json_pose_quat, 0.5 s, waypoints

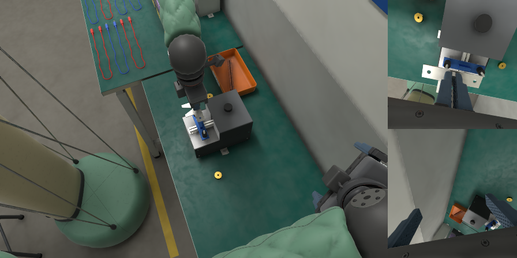R 899 -269 329, 22 56 -80, -61 -56 -56, 110. L 631 16 173, 0 0 -100, 28 -96 0, 5. Base. Camera 666 -416 836, -6 47 -88, 99 -6 -10
{"right": {"position": [0.899, -0.269, 0.329], "rotation": [0.315, -0.884, 0.346, 0.001], "gripper": 0.110}, "left": {"position": [0.631, 0.016, 0.173], "rotation": [0.002, -0.990, -0.139, 0.001], "gripper": 0.005}, "base": [0.000, 0.000, 0.000]}

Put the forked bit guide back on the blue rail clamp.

{"right": {"position": [0.898, -0.268, 0.329]}, "left": {"position": [0.638, -0.010, 0.150], "rotation": [0.001, -0.990, -0.141, -0.001], "gripper": 0.000}, "base": [0.000, 0.000, -0.001]}
